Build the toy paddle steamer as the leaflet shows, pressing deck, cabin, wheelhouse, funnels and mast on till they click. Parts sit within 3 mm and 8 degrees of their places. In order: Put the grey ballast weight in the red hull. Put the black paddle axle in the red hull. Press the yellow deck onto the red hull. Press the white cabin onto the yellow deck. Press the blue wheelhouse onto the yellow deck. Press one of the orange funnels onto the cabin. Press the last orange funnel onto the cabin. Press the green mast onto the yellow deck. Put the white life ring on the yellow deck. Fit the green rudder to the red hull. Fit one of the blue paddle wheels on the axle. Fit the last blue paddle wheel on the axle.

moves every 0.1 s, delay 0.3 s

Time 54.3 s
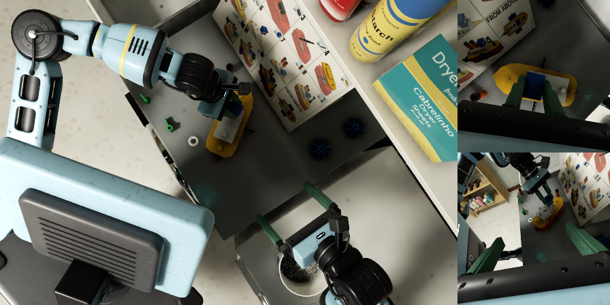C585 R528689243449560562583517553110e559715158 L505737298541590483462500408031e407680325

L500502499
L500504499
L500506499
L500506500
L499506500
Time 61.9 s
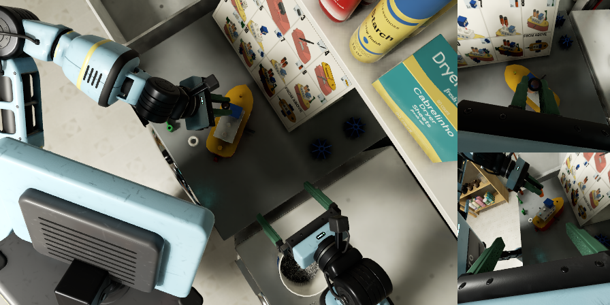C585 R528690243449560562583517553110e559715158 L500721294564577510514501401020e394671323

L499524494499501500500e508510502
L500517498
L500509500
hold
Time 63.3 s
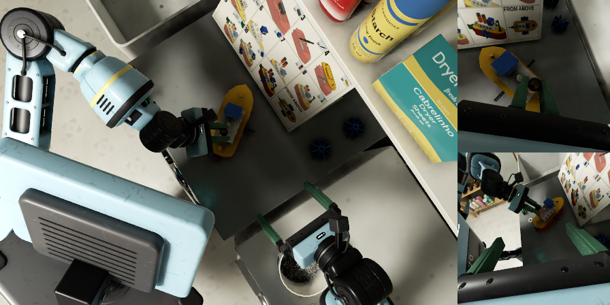C585 R528689243449560562583517553110e559715158 L499737283564576509513501401020e404676324

L500505500
L500503500
L500503500
hold
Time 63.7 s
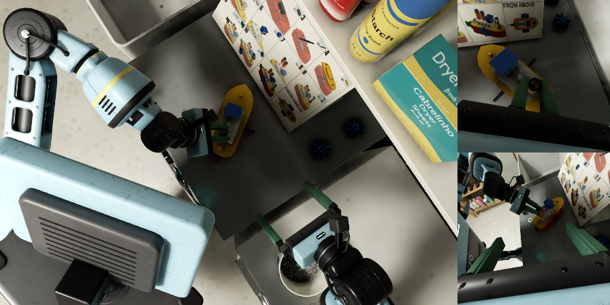C585 R528689243449560562583517553110e559715158 L499739283564576509513501401020e404677325

hold
L500500500500500500500
hold
hold
hold
L500500500500500500514
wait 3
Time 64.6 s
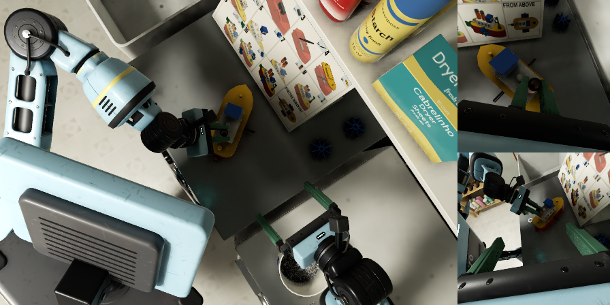C585 R528689243449560562583517553110e559715158 L499740283564576509513501401020e405678325

L500499500
L495493499
L489485499500500500512
L480477502
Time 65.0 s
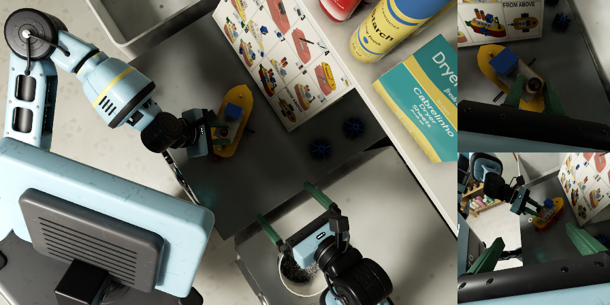C585 R528689243449560562583517553110e559715158 L499740283564576509513501401034e405678325

L472473506
L463479514499500501500e451495499
L458488522499499501500e441510501
L456494528499499501500e436525500
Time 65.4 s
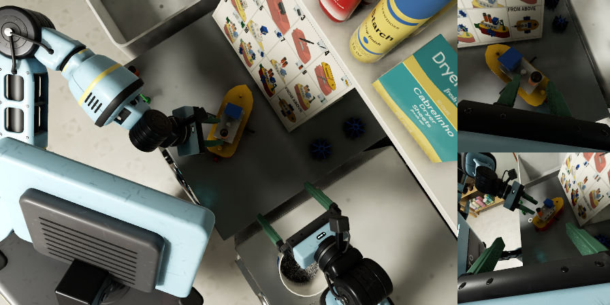C585 R528689243449560562583517553110e559715158 L493732284564576509513501401046e399675325

L455499530500498502500
L456500531500498502500
L457500531
L456501531499499501500
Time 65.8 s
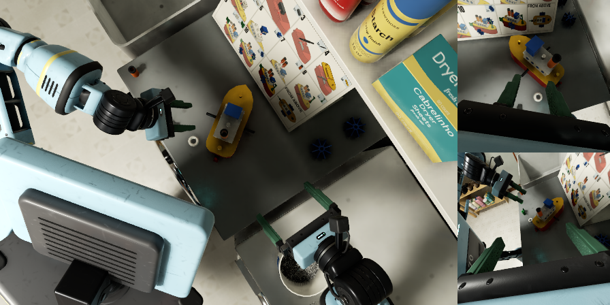C585 R528689243449560562583517553110e559715158 L474727294563577510515500401046e374679325

L455501529499498502500
L456501529500498502500
L457501530500498502500
L456504531
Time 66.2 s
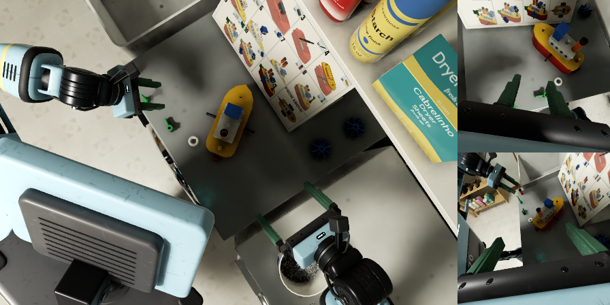C585 R528689243449560562583517553110e559715158 L455727308561578511517500401046e348693317

L457508530500498501500
L463519529500498501500
L471528525e484517477
L484534516499499502500e492512487
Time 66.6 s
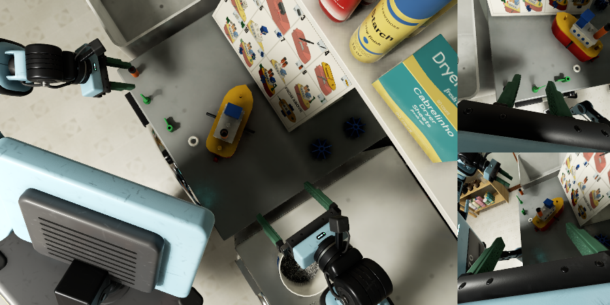C585 R528689243449560562583517553110e559715158 L435728321559580512520500402046e331705304

L496534507
L502526503
L502518500
L501509500501499500500
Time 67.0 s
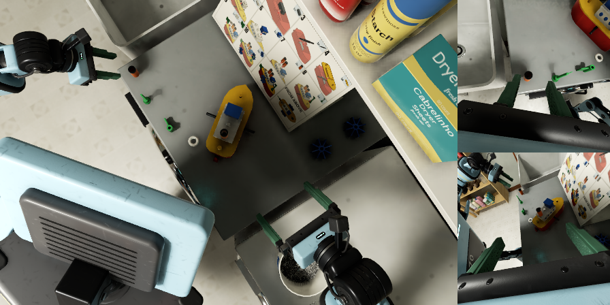C585 R528689243449560562583517553110e559715158 L425740330558581512521499402046e323713294

hold
hold
hold
L503506502
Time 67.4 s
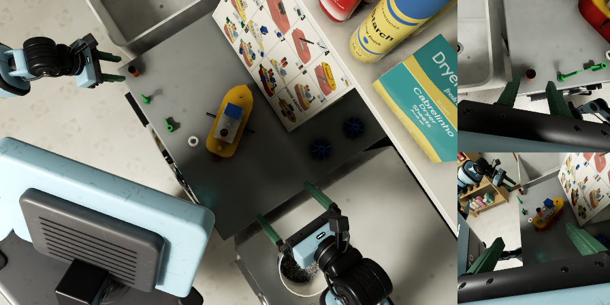C585 R528689243449560562583517553110e559715158 L426747330557581513522500402046e323713294

L506513504
L509518505
L510520505
L509519504
L508516502
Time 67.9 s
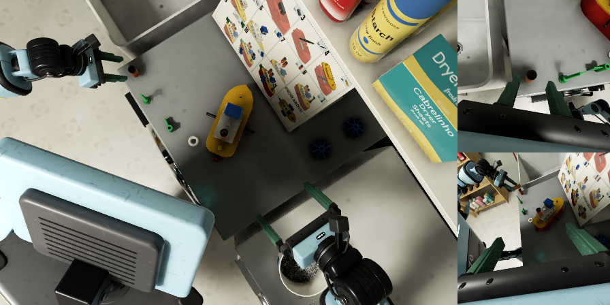C585 R528689243449560562583517553110e559715158 L427750331557581513522500402046e323712295

L506511501
L504507501
L502504501
hold
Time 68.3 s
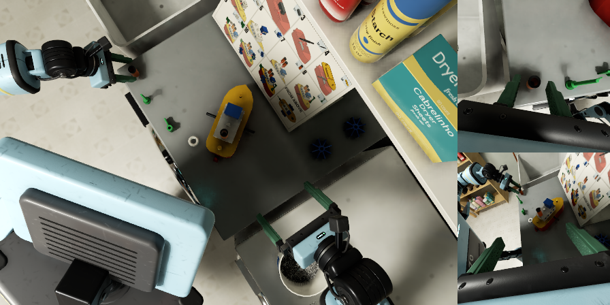C585 R528689243449560562583517553110e559715158 L431758332557581513522500402046e326709299

hold
L499500500500500500463
hold
L500500500
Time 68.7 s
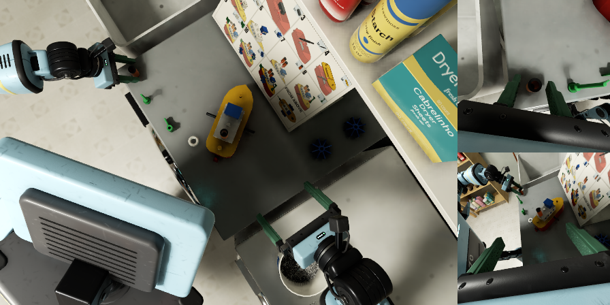C585 R528689243449560562583517553110e559715158 L432760333557581513522500402046e327709300

hold
hold
hold
hold
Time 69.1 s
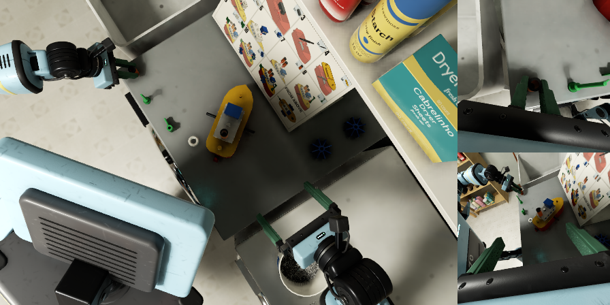C585 R528689243449560562583517553110e559715158 L432760333557581513522500402021e327709300

hold
L500490500
L501479499
L505468497500497500500e504500503
L511461495499493500500e508497509
L518458491500490501500e515490517
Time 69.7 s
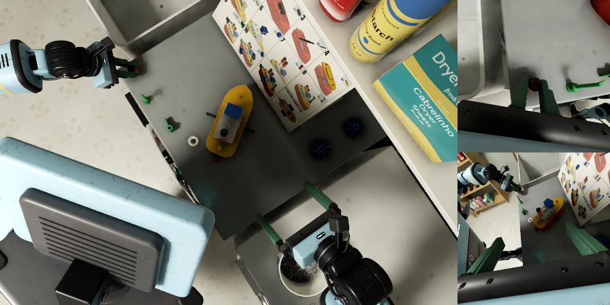C585 R528689243449560562583517553110e559715158 L432757333558581513522500402020e327709300

L524459487500487501500
L531463483500486500500
L536470480500485500500
L539479478500483500500
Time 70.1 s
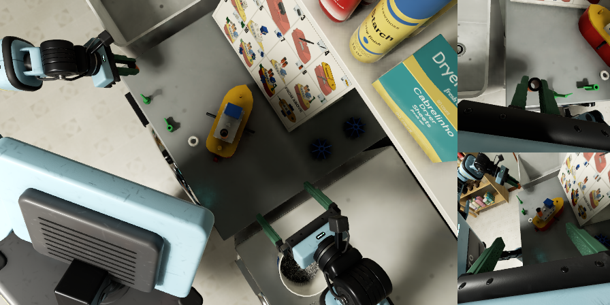C585 R528689243449560562583517553110e559715158 L438740330555581520533500406020e330707304

L542486476500482500500e562458530
L543493475500482500500e571457524
L543496476500482500500e578461516
L544499475500482500500e582465508
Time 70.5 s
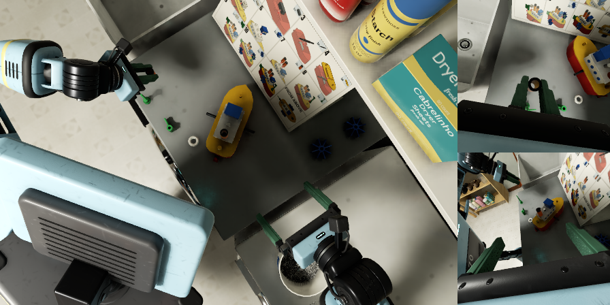C585 R528689243449560562583517553110e559715158 L454729320549581532555500416020e348694317

L544500474500482500500
L543500474500483500500
L543499474500484500500
L544500474500486500500e570486478
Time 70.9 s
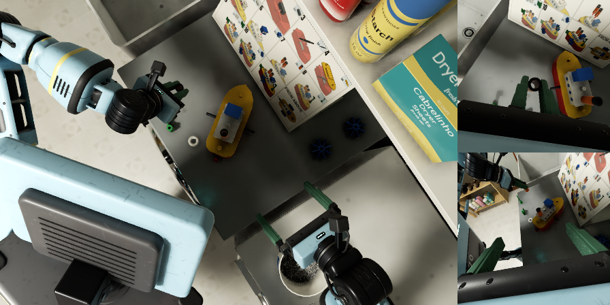C585 R528689243449560562583517553110e559714158 L473727309538581544575501434020e381676325

L542501474500487499500
L534508479501490499500
L525515485500493500500
L514517492
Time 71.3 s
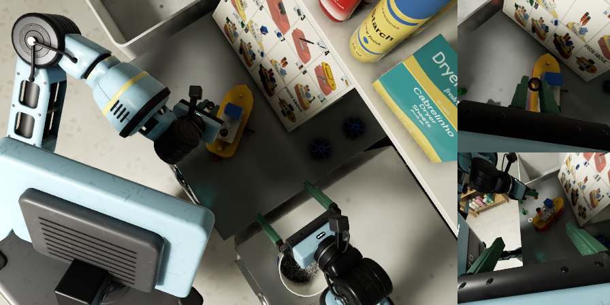C585 R528689243449560562583517553110e559714158 L492727297527581552588500453020e414669319

L504515498
L500508500
hold
L500500500
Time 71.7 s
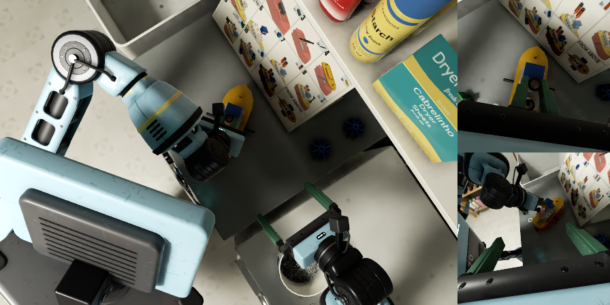C585 R528690243449560562583517553110e559715158 L501734291522581554592500462020e431671312

hold
hold
L499501498
L498502496
L499503497
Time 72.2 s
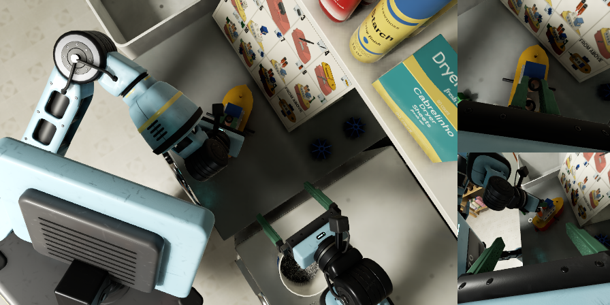C585 R528689243449560562583517553110e559715158 L501735292523581554592500461020e432672312

L500505499
L500506499
L500506499
L499506500
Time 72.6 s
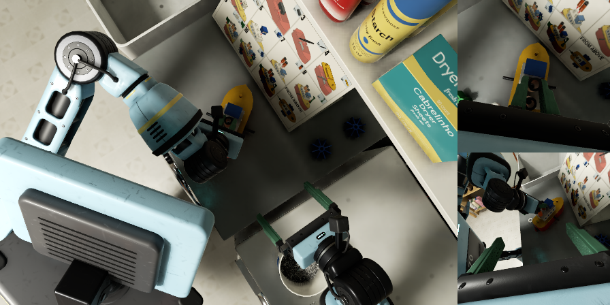C585 R528689243449560562583517553110e559715158 L501736290523581554592500461020e432672312

L499506500
L500506500
L500506500
L500505500
